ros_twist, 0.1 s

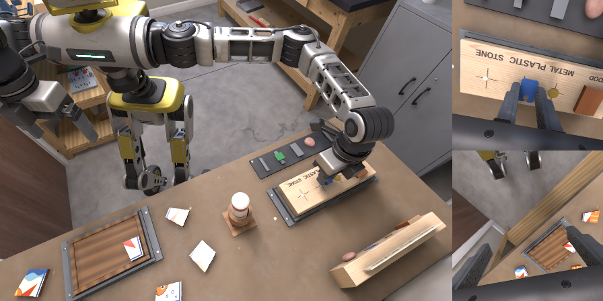R 340 31 243, 0 0 -100, 0 100 0, 110. L 303 617 82, -1 0 -100, -52 85 0, 23. Base. Camera 591 395 613, -54 -7 -84, -10 99 -1

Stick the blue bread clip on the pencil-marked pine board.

right_twist: {linear: {x: 0.000, y: 0.000, z: 0.000}, angular: {x: 0.00, y: 0.00, z: 0.00}}
right_gripper: {position: 0.110}
left_twist: {linear: {x: 0.019, y: -0.008, z: -0.046}, angular: {x: 0.00, y: 0.00, z: 0.00}}
left_gripper: {position: 0.020}
cmd_vel: {linear: {x: 0.000, y: 0.000}, angular: {z: 0.00}}
